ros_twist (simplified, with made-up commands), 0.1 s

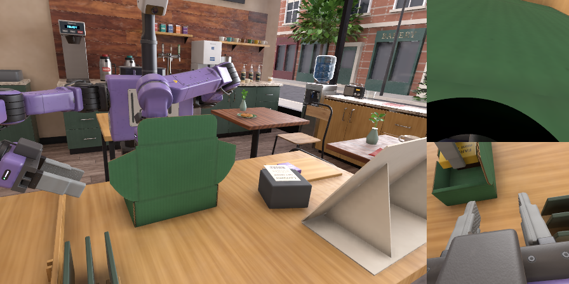R 612 -264 154, -5 86 -50, 100 6 0, 52. L 520 -85 105, 0 0 -100, 6 -100 0, 54. Base. Camera 1132 -217 401, -85 41 -31, 42 91 5

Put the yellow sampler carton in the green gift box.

right_twist: {linear: {x: 0.000, y: 0.000, z: 0.000}, angular: {x: 0.00, y: 0.00, z: 0.00}}
right_gripper: {position: 0.052}
left_twist: {linear: {x: 0.004, y: 0.002, z: -0.185}, angular: {x: 0.00, y: 0.00, z: 0.00}}
left_gripper: {position: 0.051}
cmd_vel: {linear: {x: 0.000, y: 0.000}, angular: {z: 0.00}}
